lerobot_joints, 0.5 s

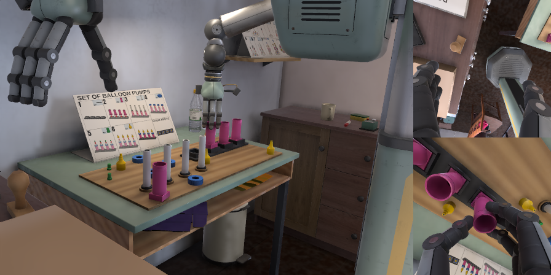R joints 85 61 -108 96 -67 -2 2, 485 -386 113, -2 4 -100, -52 85 5, 30, tips 0 -21 144, 23 14 145, 0 27 148, -23 12 145. L joints 156 74 -146 141 -84 16 -120, 333 353 323, 0 0 -100, 0 -100 0, 126, tips 0 76 145, 23 -74 147, 0 -74 147, -23 -74 147. Torso joints 715. Base. Camera -74 724 398, 44 -86 -26, -88 -47 5
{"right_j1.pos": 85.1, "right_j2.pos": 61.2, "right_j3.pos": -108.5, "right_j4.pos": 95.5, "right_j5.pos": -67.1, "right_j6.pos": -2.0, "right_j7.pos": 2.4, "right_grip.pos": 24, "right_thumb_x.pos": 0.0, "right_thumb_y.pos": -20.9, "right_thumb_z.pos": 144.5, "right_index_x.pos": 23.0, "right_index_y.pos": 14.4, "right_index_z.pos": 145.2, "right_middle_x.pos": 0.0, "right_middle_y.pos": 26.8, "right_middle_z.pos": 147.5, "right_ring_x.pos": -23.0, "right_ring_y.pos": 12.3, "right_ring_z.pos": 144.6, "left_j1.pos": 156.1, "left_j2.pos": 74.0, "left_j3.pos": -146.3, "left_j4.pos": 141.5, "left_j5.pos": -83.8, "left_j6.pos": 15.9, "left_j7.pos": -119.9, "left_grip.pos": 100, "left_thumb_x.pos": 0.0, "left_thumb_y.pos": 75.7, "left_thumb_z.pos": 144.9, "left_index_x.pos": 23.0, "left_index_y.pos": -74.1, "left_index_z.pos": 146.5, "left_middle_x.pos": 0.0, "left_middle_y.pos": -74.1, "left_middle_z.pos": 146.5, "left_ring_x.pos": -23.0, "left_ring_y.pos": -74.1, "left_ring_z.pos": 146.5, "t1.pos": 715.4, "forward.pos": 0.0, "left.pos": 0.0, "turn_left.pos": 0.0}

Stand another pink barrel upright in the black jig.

{"right_j1.pos": 83.5, "right_j2.pos": 60.6, "right_j3.pos": -108.7, "right_j4.pos": 94.4, "right_j5.pos": -65.5, "right_j6.pos": -2.5, "right_j7.pos": 1.8, "right_grip.pos": 12, "right_thumb_x.pos": 0.0, "right_thumb_y.pos": -10.1, "right_thumb_z.pos": 141.2, "right_index_x.pos": 23.0, "right_index_y.pos": 12.4, "right_index_z.pos": 144.6, "right_middle_x.pos": 0.0, "right_middle_y.pos": 9.9, "right_middle_z.pos": 143.2, "right_ring_x.pos": -23.0, "right_ring_y.pos": 12.3, "right_ring_z.pos": 144.6, "left_j1.pos": 156.1, "left_j2.pos": 74.0, "left_j3.pos": -146.3, "left_j4.pos": 141.5, "left_j5.pos": -83.8, "left_j6.pos": 15.9, "left_j7.pos": -119.9, "left_grip.pos": 100, "left_thumb_x.pos": 0.0, "left_thumb_y.pos": 75.7, "left_thumb_z.pos": 144.9, "left_index_x.pos": 23.0, "left_index_y.pos": -74.1, "left_index_z.pos": 146.5, "left_middle_x.pos": 0.0, "left_middle_y.pos": -74.1, "left_middle_z.pos": 146.5, "left_ring_x.pos": -23.0, "left_ring_y.pos": -74.1, "left_ring_z.pos": 146.5, "t1.pos": 715.4, "forward.pos": 0.0, "left.pos": 0.0, "turn_left.pos": 0.0}
